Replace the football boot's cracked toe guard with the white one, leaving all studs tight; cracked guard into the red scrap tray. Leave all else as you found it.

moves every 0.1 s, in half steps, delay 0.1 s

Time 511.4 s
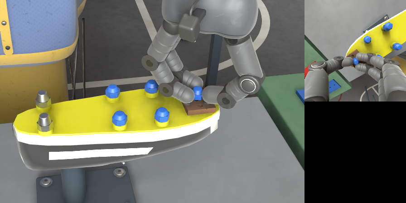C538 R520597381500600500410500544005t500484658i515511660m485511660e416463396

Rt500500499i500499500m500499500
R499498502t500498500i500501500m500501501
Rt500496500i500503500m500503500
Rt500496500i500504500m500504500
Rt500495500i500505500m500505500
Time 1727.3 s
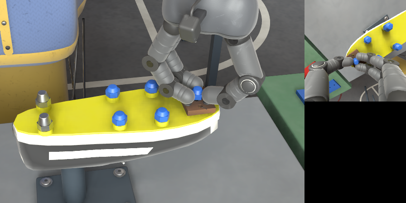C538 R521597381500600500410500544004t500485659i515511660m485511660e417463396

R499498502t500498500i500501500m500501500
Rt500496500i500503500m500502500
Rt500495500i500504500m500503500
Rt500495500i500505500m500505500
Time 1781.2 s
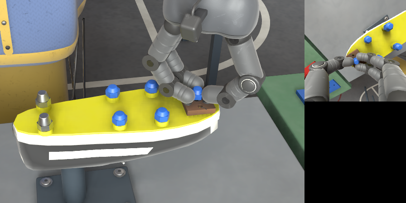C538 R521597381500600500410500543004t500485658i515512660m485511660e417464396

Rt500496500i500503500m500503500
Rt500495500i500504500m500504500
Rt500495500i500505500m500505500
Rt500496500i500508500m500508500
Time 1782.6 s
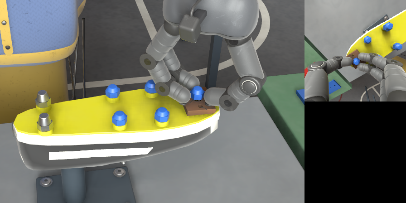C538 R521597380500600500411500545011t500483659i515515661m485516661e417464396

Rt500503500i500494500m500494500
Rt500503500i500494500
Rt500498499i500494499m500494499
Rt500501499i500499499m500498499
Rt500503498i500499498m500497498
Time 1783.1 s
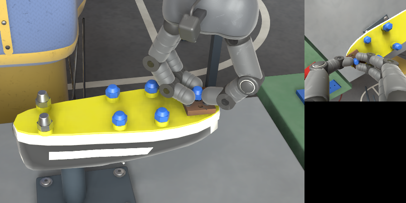C538 R520597381500600500411500545005t500483659i515510661m485512661e417464396

R502498501500498500500t500506497i500498498m500496497
R500498503500496500500i500497498
R500498503498496499500t500503498m500497498
Rt500501500i500499500m500499500
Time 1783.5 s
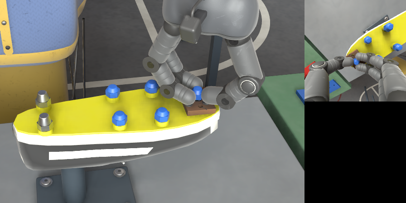C538 R521597380500600500410500543003t500485658i515510660m485512660e417464396

R499498502500498500500t500498500i500501500m500501500
Rt500497500i500503500m500503500
Rt500496500i500504500m500504500
Rt500495500i500505500m500505500
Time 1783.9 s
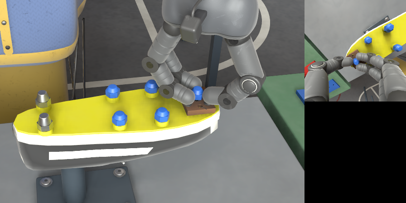C538 R521597380500600500409500542009t500482658i515512660m485514660e417463396

Ri500510500m500508500
Ri500508500m500508500
Ri500505500
Ri500501500m500501500
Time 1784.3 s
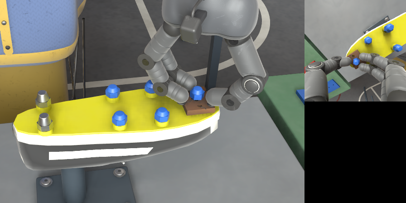C538 R520597380500600500409500542020t500479658i515520660m485521660e417463396

Rm500499500
Rm500498500
R500496503500504500500
R500496503500508500500t500504500i500496500m500496500
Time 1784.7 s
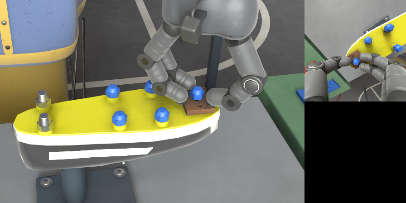C538 R520597380500600500410500543020t500478658i515521660m485521660e417463396

Rt500505500i500495500m500495500
R500498503500502500500i500495500m500495500
Rt500503500i500495500m500495500
Rt500503500i500495500m500495500
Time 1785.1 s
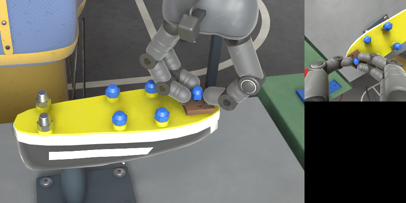C538 R521597381500600500411500546010t500483659i515515660m485515660e417464396

Rt500503500i500495500m500495500
Rt500499500i500495500m500495500
Ri500499500m500495500
Rt500500499m500498500
R500498503500496500500t500503499i500499499m500499499
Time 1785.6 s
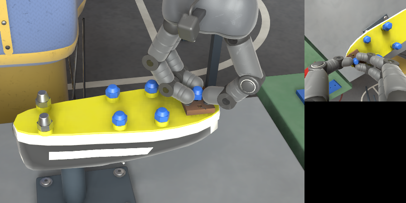C538 R520597381500600500411500546006t500483659i515511661m485511661e416464396

R502498501500494500500t500505498i500497498m500498498
Rt500504498
R500498503500498500500t500500499i500499500m500499500
Rt500497500i500501500m500500501
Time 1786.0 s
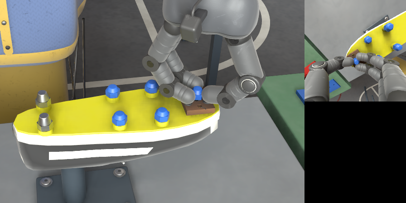C538 R521597381500600500410500543004t500485658i515511660m485511661e417463396

Rt500496500i500503500m500502500
Rt500495500i500504500m500504500
Rt500495500i500505500m500505500
Ri500509500m500509500
Ri500506500m500506499
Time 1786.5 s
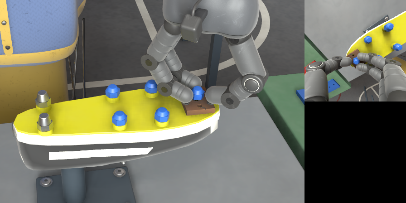C538 R521597381500600500410500543015t500479658i515516660m485516661e417463396

hold
hold
hold
R499498502500502500500
R499498502500504500500t500505501i500496500m500496500
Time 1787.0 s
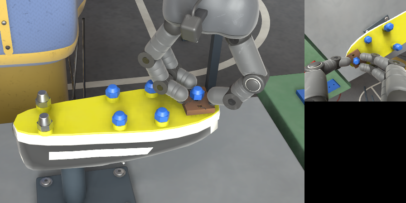C538 R521597381500600500410500543021t500477658i515521660m485521660e417464396

R499498502498504499500t500506501i500495500m500495500
Ri500495500m500495500
R499498502500502500500t500504500i500495500m500495500
Rt500503500i500495500m500495500
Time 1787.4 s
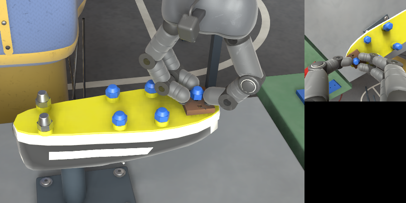C538 R520597381501600500411501545011t500483659i515516660m485516660e416464396

Rt500498500i500495500m500495500
Ri500495500m500495500
Ri500495500m500494500
R502498501500498500500t500501499i500499499m500498499
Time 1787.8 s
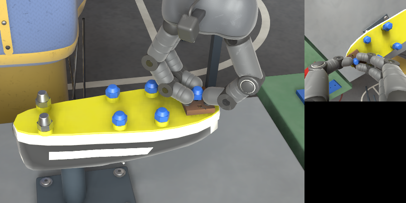C538 R520597381500600500411500546007t500482659i515511661m485512661e416464396

R502498501500496500500t500503498i500499498
R502498501499496502500t500505498i500498498m500498498
R502498501499496502500t500505498i500497498m500497498
Rt500502499i500500499m500499498
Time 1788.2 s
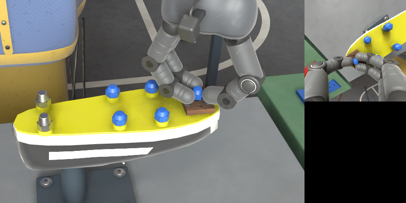C538 R520597381500600500410500544005t500483658i515510660m485511660e417463396

Rt500497500i500506500m500505499
Rt500494501i500510501m500508500
Rt500494501i500510501m500508500
Ri500506500m500507500
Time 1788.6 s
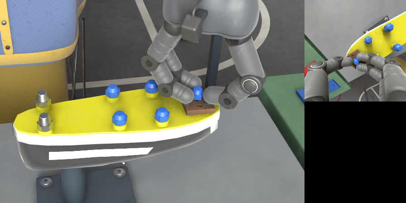C538 R521597380500600500410500543014t500481658i515517660m485517660e417463397

Rm500503500
hold
Rm500499500
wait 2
R499498502500502500500
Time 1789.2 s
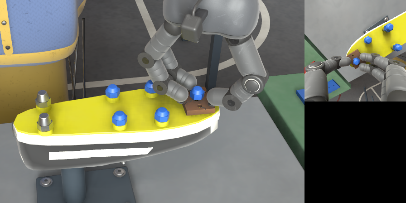C538 R521597381500600500410500543021t500478659i515521660m485520660e417463397

R499498502500506500500t500505500i500496500m500496500
Ri500495500m500495500
Rt500505500
Rt500504500i500495500m500495500
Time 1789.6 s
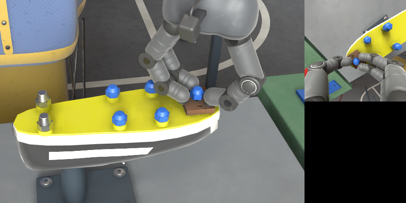C538 R520597380500600500411500545012t500482659i515517660m485516660e417464396

R499498504t500503500i500495500m500495500
Rt500500499i500495500m500495500
Rt500498499i500495500m500495500
Ri500495500m500495500
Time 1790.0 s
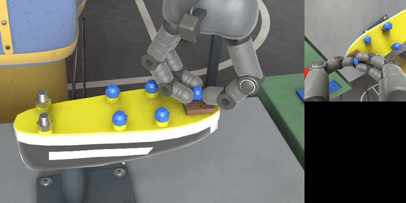C538 R520597381500600500411500545006t500482658i515510660m485511661e417464396

Rt500501500i500500499m500498500
R502498501500498500500t500503499i500500499m500499499
R502498501500496500500t500505498i500499499m500499498
R502498501500496500500t500504498i500498499m500498498
Rt500500499i500499500m500499500
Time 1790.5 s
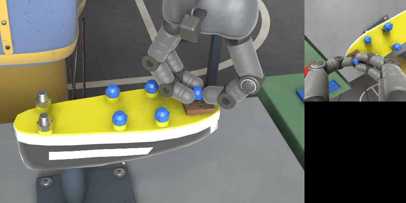C538 R520597381500600500410500543005t500484658i515511660m485511660e417464396

R499498502500498500500t500497501i500501500m500500501
Rt500496501i500502500m500502501
Rt500495500i500504500m500503500
Rt500495500i500505500m500505500
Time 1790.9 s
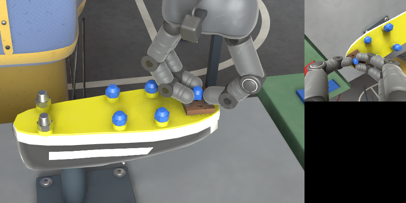C538 R520597381500600500409500542009t500481659i515512660m485512661e417463396

Rt500496500i500508500m500510499
Rt500499500m500510499
Rm500507499
Rm500501500
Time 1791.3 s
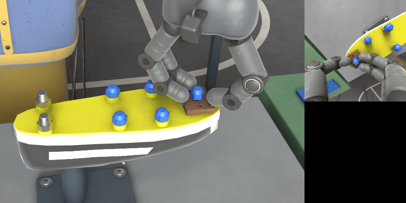C538 R520597381500600500409500542022t500477658i515520660m485522660e417463396

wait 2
R500496503498504499500m500499500
R500496503498506499500t500505500i500496500m500496500
R500498503500506500500i500495500m500495500
Ri500495500
